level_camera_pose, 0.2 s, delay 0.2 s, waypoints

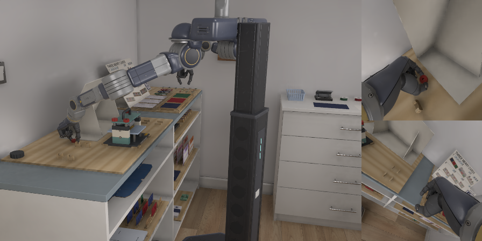R 26 356 2044, 1 100 0, -98 1 20, 17, tips 15 25 124, 15 69 125, 6 43 74, -10 40 66, -22 39 60. L -481 545 1603, 12 97 23, 88 0 -47, 11, tips 16 -29 124, 15 -65 125, 7 -44 73, -10 -40 65, -21 -39 59. Base. Camera 569, 0 27 96, 100 -1 0
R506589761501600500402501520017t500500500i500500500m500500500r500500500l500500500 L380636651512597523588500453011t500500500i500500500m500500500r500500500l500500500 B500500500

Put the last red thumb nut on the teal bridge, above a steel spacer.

R506589761500600500402500521017r500501499 L380636651512597523588500453000t500496499i500505499m500500495r500500496l501500496 B500500501
